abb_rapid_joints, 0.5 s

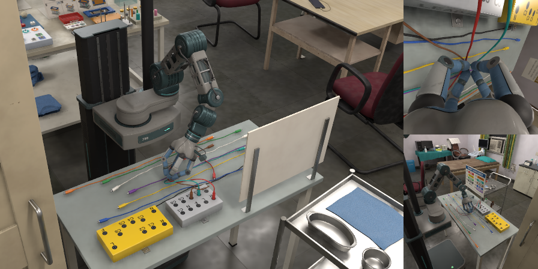R joints -86 88 31 118 40 23 116, 400 -52 51, -1 -59 -81, -73 -55 41, 11, tips 0 -16 155, 14 0 156, 0 14 156, -13 0 156. Torso joints 579. Base. Camera 1520 -892 1289, -60 53 -60, 63 77 5
MoveAbsJ [-85.5,88.4,31.2,118.4,39.7,23.4,115.6], vmax, fine, tool0;
g_MoveTo 10.8;
Set_thumb [0.0,-15.7,155.5];
Set_index [13.7,0.0,155.5];
Set_middle [0.0,14.1,155.6];
Set_ring [-13.5,0.0,155.7];
Set_torso [579.0];
Set_base [0.0,0.0,0.0];

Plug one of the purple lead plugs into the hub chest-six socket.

MoveAbsJ [-84.9,87.6,29.2,118.0,41.0,25.8,114.0], vmax, fine, tool0;
g_MoveTo 29.2;
Set_thumb [0.0,-24.2,157.1];
Set_index [24.0,0.0,157.3];
Set_middle [0.0,24.4,157.5];
Set_ring [-23.7,0.0,157.1];
